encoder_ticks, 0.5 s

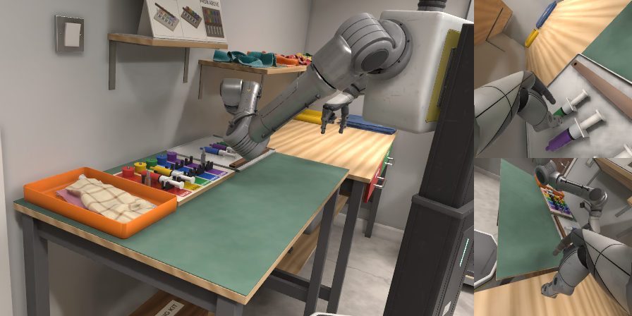R joints 98 80 -143 130 -33 0 99, 408 -223 130, 0 0 -100, 34 94 0, 47, tips 12 8 134, 16 94 136, 7 47 81, -11 43 71. L joints 38 18 -35 93 44 -71 -27, 679 32 49, 20 6 -98, -31 95 -1, 16, tips 15 -28 134, 17 -73 136, 7 -47 80, -11 -43 71. Torso joints 757. Base. Camera -400 1083 434, 68 -68 -29, -68 -73 11
3167,2962,416,3523,1675,2052,3178,47,12,8,134,16,94,136,7,47,81,-11,43,71,2478,2257,1651,3106,2548,1241,1738,16,15,-28,134,17,-73,136,7,-47,80,-11,-43,71,757,0,0,2048

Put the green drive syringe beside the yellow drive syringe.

3167,2962,416,3523,1675,2052,3178,47,12,8,134,16,93,136,7,47,80,-11,43,72,2470,2255,1646,3091,2545,1258,1728,16,15,-29,134,17,-73,136,7,-48,80,-11,-43,71,757,0,0,2048
